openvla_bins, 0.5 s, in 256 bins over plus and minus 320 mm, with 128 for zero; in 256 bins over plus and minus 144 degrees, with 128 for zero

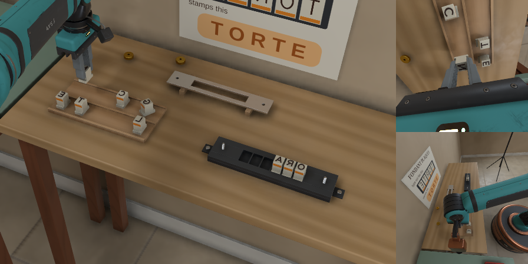R -262 -145 1279, -2 70 71, -39 65 -65, 21. Camera 897, 2 -70 -71

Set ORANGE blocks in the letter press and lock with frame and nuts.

171 145 110 128 128 128 35
